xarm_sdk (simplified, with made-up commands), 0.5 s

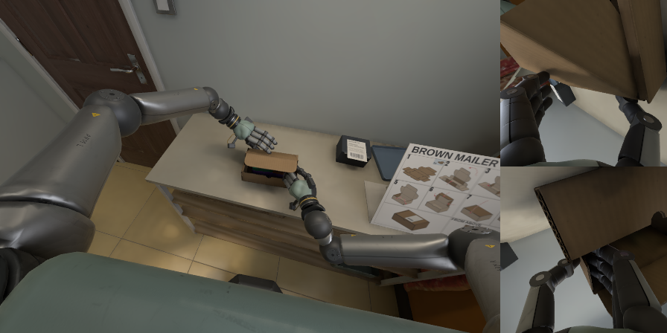R 571 -82 889, 95 29 -15, -24 93 28, 7, tips 0 -14 145, 23 9 147, 0 11 147, -23 12 146. L 653 49 898, -12 -77 -63, 48 51 -71, 102, tips 0 61 145, 23 -59 147, 0 -59 147, -23 -59 147. Base. Head 10 52. Camera 129 13 1445, 60 11 -79, 17 -99 0
right.set_servo_cartesian([571.1, -81.9, 889.0, 117.4, 71.6, 133.1])
right.set_gripper_position(50)
right.move_thumb(0.0, -14.2, 144.5)
right.move_index(23.0, 9.3, 146.7)
right.move_middle(0.0, 10.9, 147.0)
right.move_ring(-23.0, 12.4, 146.3)
left.set_servo_cartesian([653.0, 49.2, 898.3, -131.3, 18.0, 155.7])
left.set_gripper_position(685)
left.move_thumb(0.0, 60.6, 145.0)
left.move_index(23.0, -58.9, 146.8)
left.move_middle(0.0, -58.8, 146.7)
left.move_ring(-23.0, -58.8, 146.5)
base.move(0.0, 0.0, 0.0)
head.move(9.9, 52.1)

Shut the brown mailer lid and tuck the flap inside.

right.set_servo_cartesian([571.2, -81.4, 889.3, 117.3, 71.6, 133.0])
right.set_gripper_position(110)
right.move_thumb(0.0, -18.9, 144.6)
right.move_index(23.0, 14.1, 146.9)
right.move_middle(0.0, 15.3, 147.1)
right.move_ring(-23.0, 15.9, 146.4)
left.set_servo_cartesian([652.1, 49.8, 897.3, -131.4, 18.1, 155.6])
left.set_gripper_position(693)
left.move_thumb(0.0, 61.5, 144.9)
left.move_index(23.0, -59.2, 145.8)
left.move_middle(0.0, -59.5, 146.5)
left.move_ring(-23.0, -59.5, 146.4)
head.move(9.8, 52.2)
